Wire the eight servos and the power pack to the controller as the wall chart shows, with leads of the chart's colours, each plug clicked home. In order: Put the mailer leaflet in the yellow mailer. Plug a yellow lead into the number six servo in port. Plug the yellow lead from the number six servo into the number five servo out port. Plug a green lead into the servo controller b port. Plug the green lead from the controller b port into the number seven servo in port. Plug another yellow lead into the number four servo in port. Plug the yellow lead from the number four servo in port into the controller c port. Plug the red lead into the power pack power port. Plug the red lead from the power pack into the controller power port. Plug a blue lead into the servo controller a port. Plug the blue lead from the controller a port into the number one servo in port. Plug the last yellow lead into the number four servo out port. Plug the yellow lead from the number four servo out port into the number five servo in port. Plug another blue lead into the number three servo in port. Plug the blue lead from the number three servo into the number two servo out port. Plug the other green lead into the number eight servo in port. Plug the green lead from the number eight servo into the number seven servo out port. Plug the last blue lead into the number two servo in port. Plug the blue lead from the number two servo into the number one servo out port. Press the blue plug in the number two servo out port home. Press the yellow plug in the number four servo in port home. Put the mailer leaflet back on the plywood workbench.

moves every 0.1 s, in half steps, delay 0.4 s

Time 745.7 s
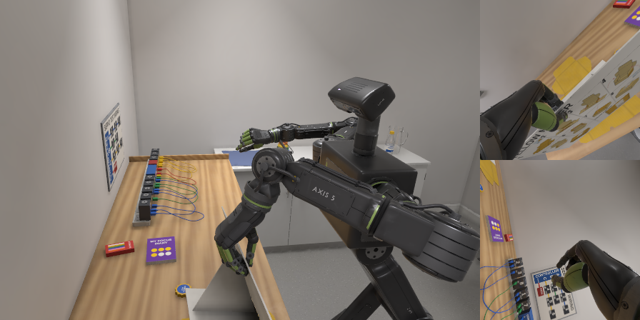C520 R503614597417554512455447428007t515531625i515562626m507544574r490540566l479539559e628593607 L502607397527596497596473509000t516463624i521451625m505452625r487453622l472451609e576572363

L496498592
L496498592502502499500
L498498591e461462544
L500498590500502500500
L499496589500504500500
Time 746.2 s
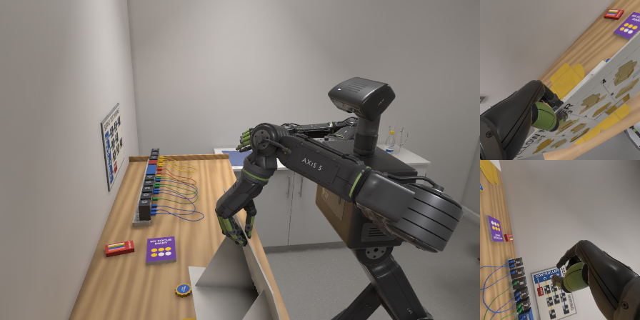C520 R503614597417554512455447428007t515531625i515562626m507544574r490540566l479539559e628592607 L502601416527596496596473508000t516463624i521451625m505452625r487453622l472451609e567561371

L497498589
L497498588
L499498580t502471486r501505497e467472557
L501496568502502499500e475476551
L500496547
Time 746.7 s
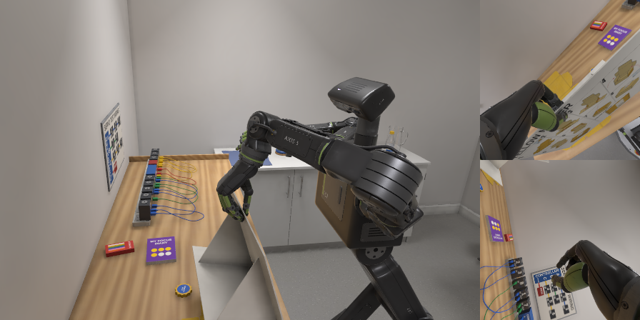C520 R503614597417554512455447428007t515531625i515562626m507544574r490540566l479539559e628592607 L501601439527596495596473506000t516463624i521451625m505452625r487453622l472451609e558554381

L501498526r501502499
L502498508
L500496500501500502500
hold
hold
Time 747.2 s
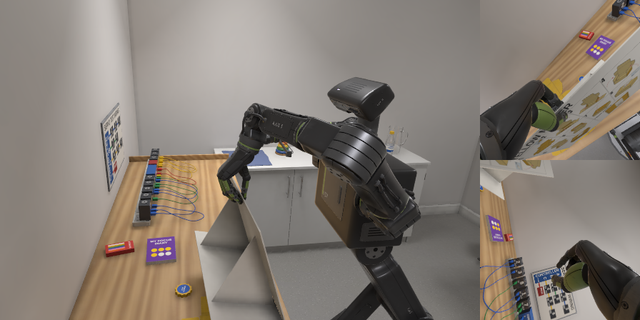C520 R503614598417554512455447428007t515531625i515562626m507544574r490540566l479539559e628593607 L500601459528596496596473505000t516463624i521451625m505452624r488455621l472451609e549548395

L502498499
B500498500
B500494500
B500490500
B500486500
